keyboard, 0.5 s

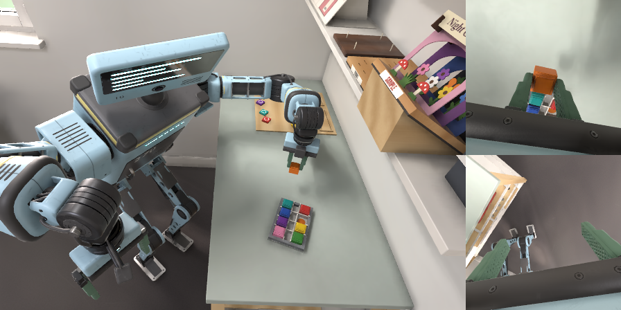R -197 585 259, 0 100 0, -63 0 -78, 110. L 261 730 713, 0 100 0, 96 0 -28, 33. Base. Camera 856, 4 70 72, 100 -5 0

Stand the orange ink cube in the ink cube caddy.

L> d14 f23 s116 e4 x33
